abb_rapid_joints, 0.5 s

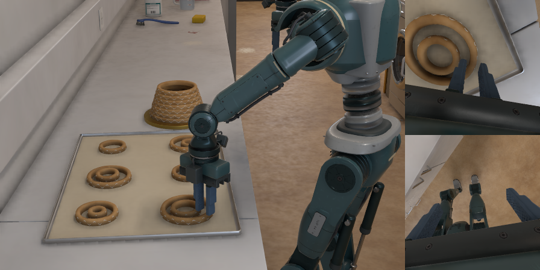R joints 98 50 -82 133 -77 97 -96, 314 -161 222, 0 0 -100, 0 -100 0, 110. L joints 63 125 -104 102 -81 52 -126, 101 624 36, 0 0 -100, -99 13 0, 22. Torso joints 482. Base. Camera -583 1612 689, 53 -76 -37, -82 -57 -1
T_ROB_R: MoveAbsJ [98.0,50.1,-82.1,132.6,-76.6,96.7,-96.3], vmax, fine, tool0;
T_ROB_R: g_MoveTo 110.0;
T_ROB_L: MoveAbsJ [63.4,125.5,-104.2,102.4,-80.6,52.0,-125.9], vmax, fine, tool0;
T_ROB_L: g_MoveTo 21.8;
Set_torso [482.1];
Set_base [0.0,0.0,0.0];

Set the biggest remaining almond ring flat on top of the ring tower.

T_ROB_L: MoveAbsJ [63.6,124.1,-106.0,101.4,-80.8,50.3,-125.7], vmax, fine, tool0;
Set_base [-0.3,0.0,0.0];
